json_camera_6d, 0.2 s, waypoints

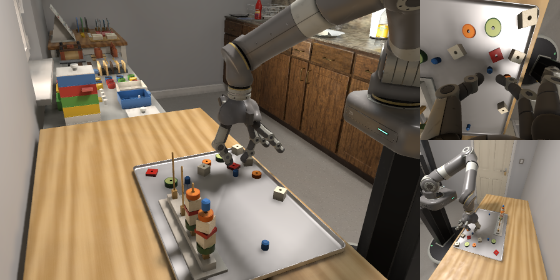R 76 47 944, 0 91 42, 91 -17 37, 24, tips 0 -25 176, 30 116 164, 0 23 178, -30 124 157. Base. Camera 519, 1 -90 -44
{"arm": {"position": [0.076, 0.047, 0.944], "rotation": [-0.410, -0.388, 0.825, 0.912, -0.173, 0.372], "gripper": 0.024, "thumb": [0.000, -0.025, 0.176], "index": [0.030, 0.116, 0.164], "middle": [0.000, 0.023, 0.178], "ring": [-0.030, 0.124, 0.157]}, "base": [0.000, 0.000, 0.000]}

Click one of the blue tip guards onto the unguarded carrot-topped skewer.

{"arm": {"position": [0.076, 0.050, 0.947], "rotation": [-0.411, -0.399, 0.820, 0.912, -0.171, 0.374], "gripper": 0.024, "thumb": [0.000, -0.025, 0.176], "index": [0.030, 0.121, 0.159], "middle": [0.000, 0.023, 0.179], "ring": [-0.030, 0.125, 0.157]}, "base": [0.000, 0.000, 0.000]}
